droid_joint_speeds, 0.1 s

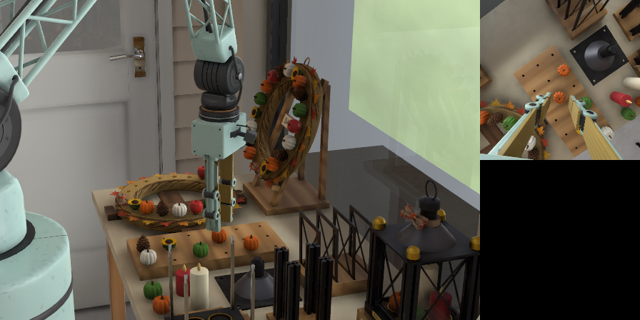R joints 48 52 112 -1 17 -95, 504 -532 96, -1 0 -100, -73 68 1, 49. Torso joints 283. Base. Camera -1123 -54 858, 89 -29 -35, -31 -95 1

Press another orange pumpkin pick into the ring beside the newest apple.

[0.00, 0.02, 0.00, 0.00, -0.02, 0.00, 0.72, 0.000, 0.000, 0.000, 0.00]
